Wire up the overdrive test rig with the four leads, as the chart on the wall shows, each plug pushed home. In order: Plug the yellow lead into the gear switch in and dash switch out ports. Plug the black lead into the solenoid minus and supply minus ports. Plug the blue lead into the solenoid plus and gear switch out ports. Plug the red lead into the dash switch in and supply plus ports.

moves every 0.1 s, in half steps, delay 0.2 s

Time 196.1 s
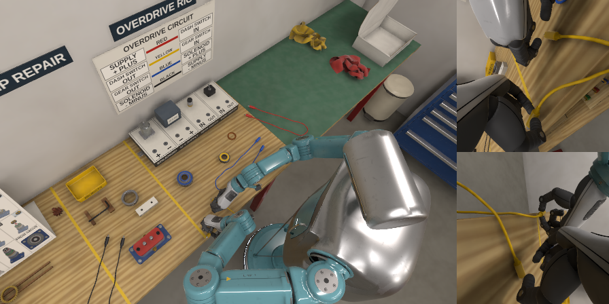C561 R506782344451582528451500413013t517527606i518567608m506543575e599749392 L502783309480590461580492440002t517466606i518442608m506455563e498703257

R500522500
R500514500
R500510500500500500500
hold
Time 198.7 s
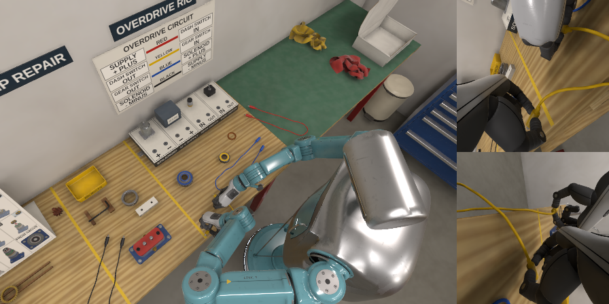C561 R508779349451582529448499414002t518534606i519558607m506544567e602749395 L499774311480590461580492440002t517466606i518442608m506455563e497697256

R531422577482506502500t501506497i501493497m500501498 L459406532504498495500
R533420576479506501500t500507497i501492496 L461410531505498497500
R531420577479508501500t500508496i501492495m500501499 L462412530508498498500
R529418574477510500500t501509495i502491494 L464414529510500496500
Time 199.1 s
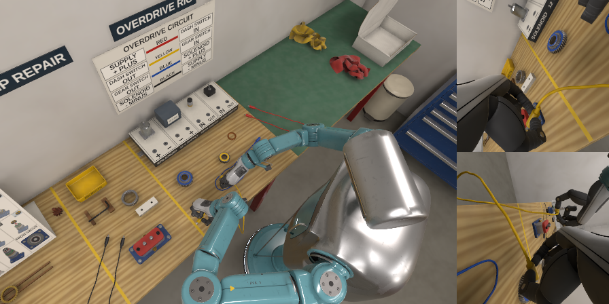C561 R516761366450584520445487417002t518534606i518557608m506544563e612742412 L490752318483592464580492441002t517466606i518442608m506455563e498683253

R526414569476514499500 L466416528512502497500
R524410565476518496500 L470418528516506500500
R522406559480522494500t500508496i501492495 L477422524522510501500
R519404554481526493500t500505498i501495497 L481428519525514503500
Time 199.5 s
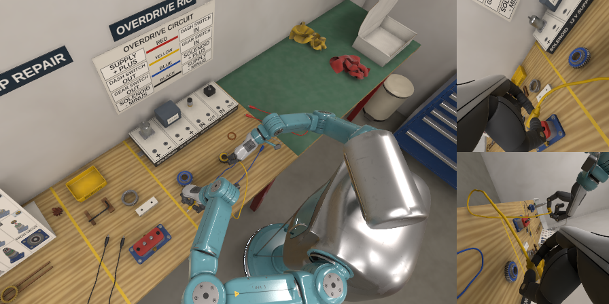C561 R522743380451587509438474426002t518534606i519557608m506545563e619734421 L483734324485595471580495440002t517466606i518442608m506455563e499676250

R516404544486528492500t500503498i501496498 L488436515528518507500
R510408536489530490500 L495444510529524508500
R509410530494530490500 L502450508529526508500
R507412526496528490500 L503454505527526509500
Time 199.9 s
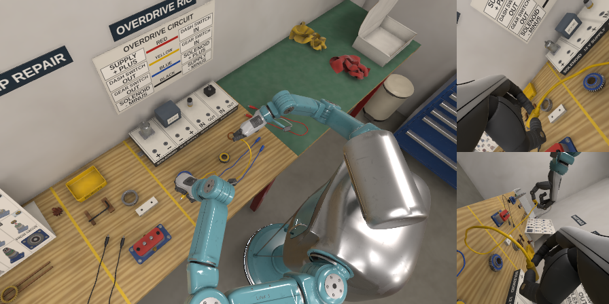C561 R526723391458590507424469442002t518534606i519557608m506545563e618724427 L480720329480598491572508431002t517466606i518442608m506455563e501675241

R508414528498524492500 L503454505525524510500
R510420527499520494500 L501454506523522507500
R508440525500514496500 L498462508517516504500e511494477
R507462519499510498500 L495472508509510504500e506494487
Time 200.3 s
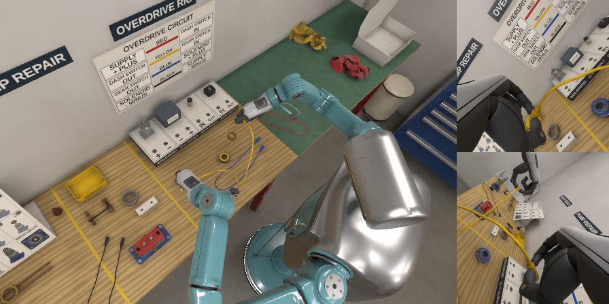C561 R528707396464593511414472457002t518534606i519557608m506545563e612715429 L480711331474596511559525423002t517466606i518442608m506455563e503676233

R505482511 L496484505
L497496502502502499500
L498500501502500499500
hold
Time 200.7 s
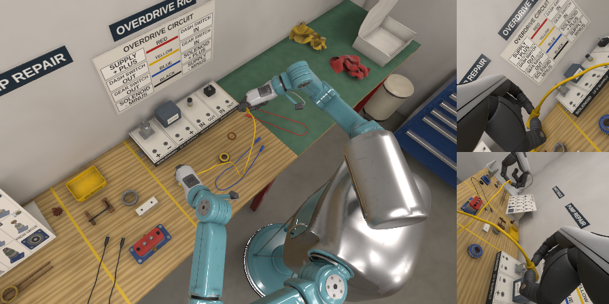C561 R530698400467594513410474464002t518534606i519557608m506545563e610709430 L479704333473594521552533421002t517466606i518442608m506455563e505676230

R500500500
L500500500
hold
hold
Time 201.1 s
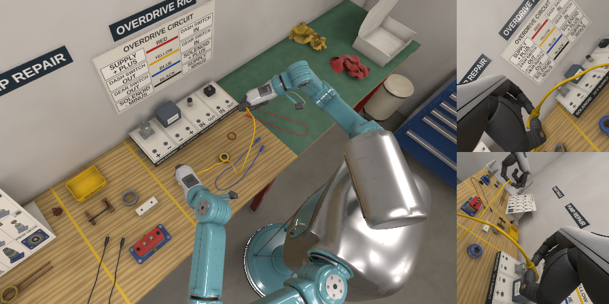C561 R530698400467594513410473464002t518534606i519557608m506545563e610709430 L479704333473594522552533421002t517466606i518442608m506455563e505676230

hold
hold
hold
hold
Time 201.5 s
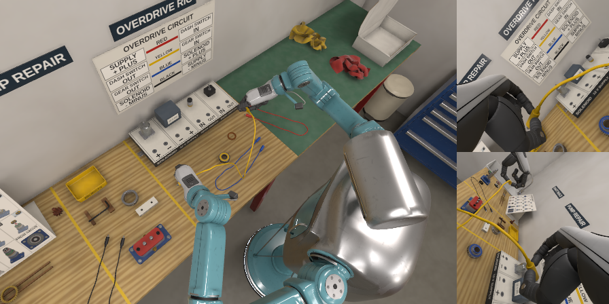C561 R529698400467594513410473464002t518534606i519557608m506545563e610709430 L479704333473594522552533421002t517466606i518442608m506455563e505676230

hold
hold
B502499496
B509496484
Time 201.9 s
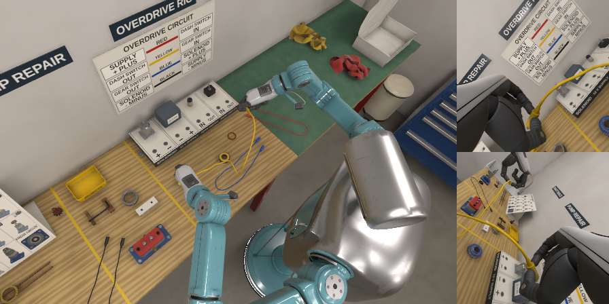C561 R529698400467594513410473464002t518534606i519557608m506545563e610709430 L479704333473594522552533421002t517466606i518442608m506455563e505676230

B518492466
B526488451
B531485442
B532485441
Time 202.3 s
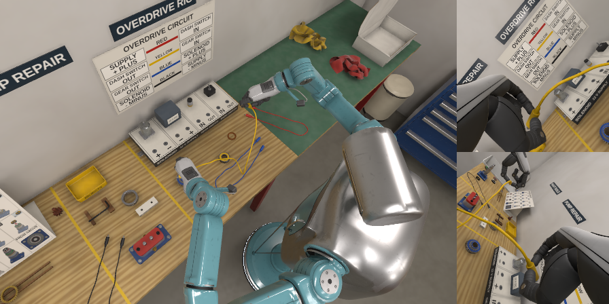C561 R533698411468593516408474471002t518534606i519557608m506545563e618709437 L478704347475594524546533418002t517466606i518442608m506455563e494676247

B528486446
B521490459
B512494476
hold
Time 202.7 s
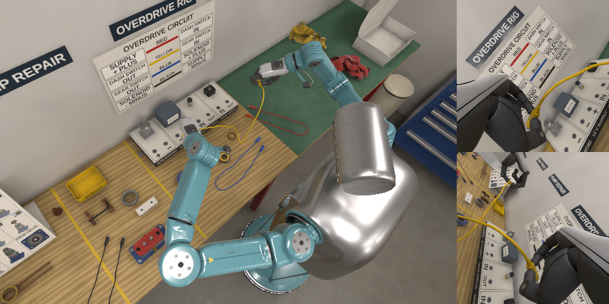C561 R545698437471594520405473487002t518534606i519557608m506545563e632709447 L480705383479594527531533411002t517466606i518442608m506455563e480676280

hold
hold
hold
hold
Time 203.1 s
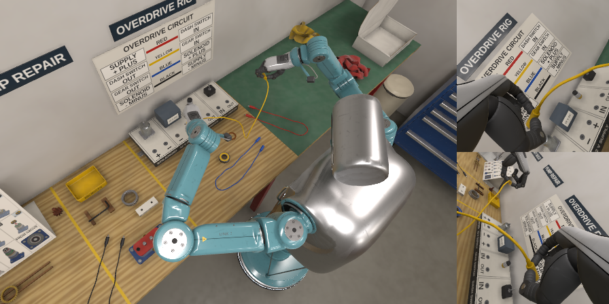C561 R548698440472594521404473489002t518534606i519557608m506545563e634709448 L481704388480594528529533410002t517466606i518442608m506455563e479676282

L500500500
hold
hold
hold
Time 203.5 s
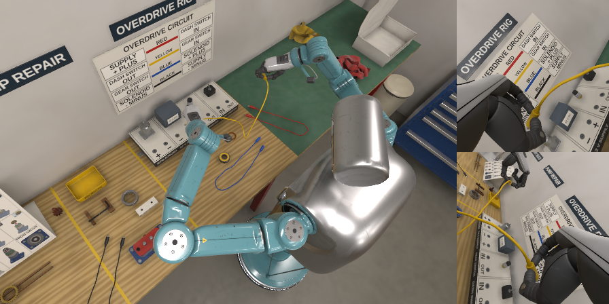C561 R548698440472594521404473489002t518534606i519557608m506545563e634709447 L481704388480594528529533410002t517466606i518442608m506455563e479676282

R498504501500504500500i501494497 L500502500502500496500i501506497
R497508502501510502500t499505498i501493496 L498504501506500491500t501495498i501507496
R491514505500520504500 L497510502512502485500t501494498
R486518508499528506500t500505498 L496516505515502479500
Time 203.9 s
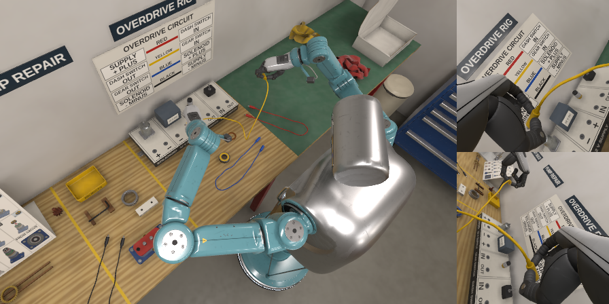C561 R548698440472594522404473490002t518534606i519557608m506545563e634709447 L482704388481594529529533410002t517466606i518442608m506455563e479676282

R479520508500532507500 L493522507518504475500
R475520508502536508500 L491526508520504471500
R470520509502538508500 L490530506519502470500
R467518508502538511500 L488532507519502470500
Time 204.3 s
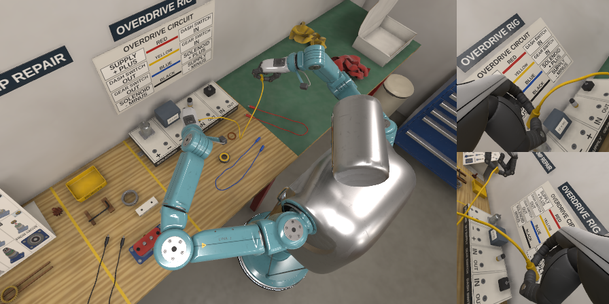C561 R545701442473592526405470508002t517534606i518557608m506545563e632711447 L481707389494592538533538413002t518466606i518443608m506455563e479681278

R465518508503536512500 L485536507516500469500
R465518508503536512500 L486540508516500469500
R463518509503536512500 L485544509516500469500
R463518509504536514500 L483546510514498470500
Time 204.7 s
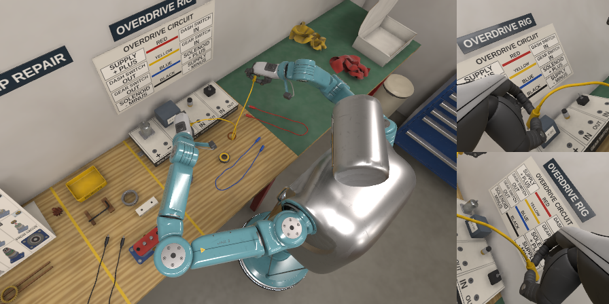C561 R538706444475590536414462535002t517534606i518557608m506545563e623715444 L479715392517584551542541419002t518466606i518443608m506455563e479688274

R464520510503536517500t500506498 L483548510512496469500
R467522511503534520500t500505498 L483552510510496470500
R470526512503534520500 L482554513510494470500
R472528512503532520500 L482556513508490471500
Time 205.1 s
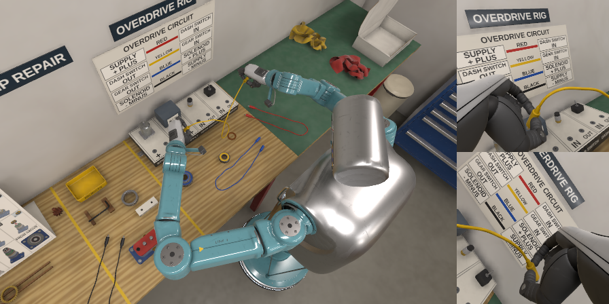C561 R531709446476587543428454552002t517534606i518557608m506545563e616717440 L477723394532575558551538423002t518466606i518443608m506455563e479692275

R476532515500532523500 L482558513507488472500
R482536516499530524500 L484560517507486472500
R488544519497528525500 L487562517505482474500e495514531
R494548520496526528500 L491560520503480475500e491484543
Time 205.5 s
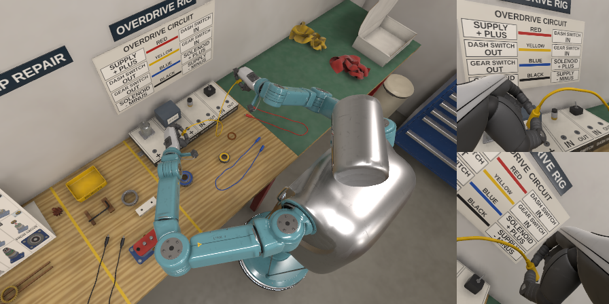C561 R525715449474583550451444567002t517534606i518557608m506545563e609723435 L474734397543563565563531429002t518466606i518443608m506455563e479698279

R500554523494524529500 L490556522503476477500e490470556
R506558525491522531500 L496554524501476478500e492474559
R512560528488520531500e527536486 L500548526500472481500e495480561
R518562529487516532500 L508546528498468482500
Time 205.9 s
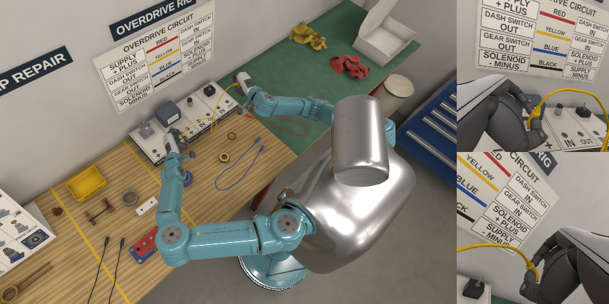C561 R523726454467578553480439577002t517534606i518557608m506545563e610733429 L472748402543552574579519441002t518466606i518443608m506455563e477697290

R521564530484514531500 L514538531498466485500t500493497i501508495
R522566529481514530500 L521532534497464488500t500492497i502509495
R519562528479512531500 L526522538498462489500t500490496i502510494
R518560526478510530500e535526488 L532514541499460491500t501492497i502509495
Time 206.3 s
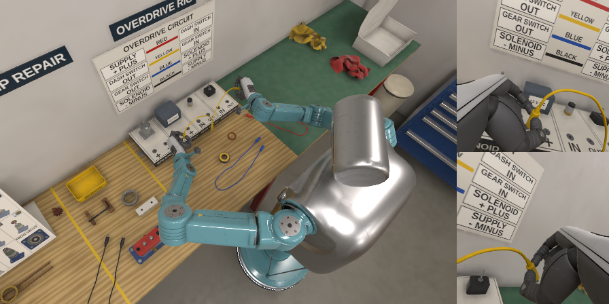C561 R526739460455575549502446584002t517534606i518557608m506545563e617741425 L473756409532547582591508460002t518466606i518443608m506455563e478695304

R516556526477508528500e530520491 L539506549500460493500t501494497i502508495
R512550523478508525500 L542502554501462494500t501492496i502509494
R505540520479506520500 L537504557501466497500t501491496i502510494
R500530516482506516500 L532506556502470499500t500494498i501507496
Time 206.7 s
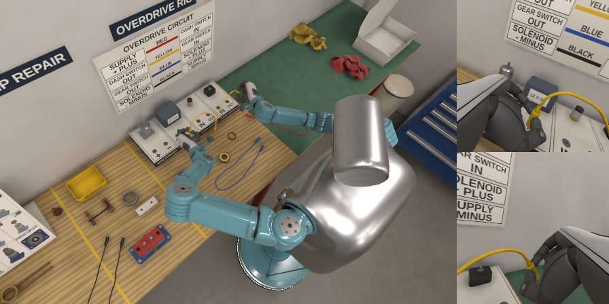C561 R529751465443571541518462591002t517534606i518557608m506545563e624746423 L480759418511546588599502487001t518465607i519443608m506455563e482697321

R499520510487504513500 L521510546502482499500
R499512506493502507500 L509512534
L502508518500498500500
hold
